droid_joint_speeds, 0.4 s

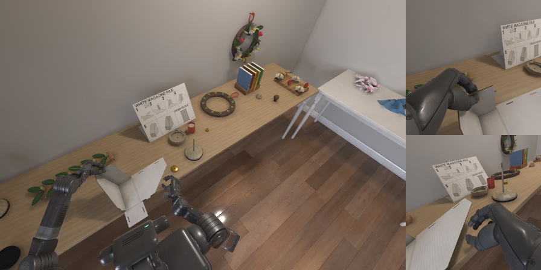R joints -10 20 -16 133 -30 -60 103, 435 -216 862, 74 34 -58, 53 -83 18, 18, tips 15 30 124, 24 63 125, 6 64 125, -10 40 66, -22 39 59. L joints 75 28 -56 85 64 -64 55, 609 35 1021, -5 -56 -83, -100 8 0, 0, tips 15 -41 124, 22 -53 125, 7 -54 125, -10 -42 57, -22 -41 51. Torso joints 271. Base. Camera -79 -67 1961, 48 -40 -78, -59 -80 4

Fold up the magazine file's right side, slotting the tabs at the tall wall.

[-0.09, -0.24, -0.01, -0.15, -0.44, 0.18, 0.30, 0.82, 0.000, 0.000, 0.000, 0.000, 0.000, 0.000, 0.000, 0.000, 0.000, 0.000, 0.000, 0.000, 0.000, 0.000, 0.000, -0.04, 0.04, 0.04, 0.00, 0.06, 0.05, -0.03, 1.00, 0.000, 0.000, 0.000, 0.000, 0.000, 0.000, 0.000, 0.000, 0.000, 0.000, 0.000, 0.000, 0.000, 0.000, 0.000, 0.002, 0.000, 0.000, 0.000]
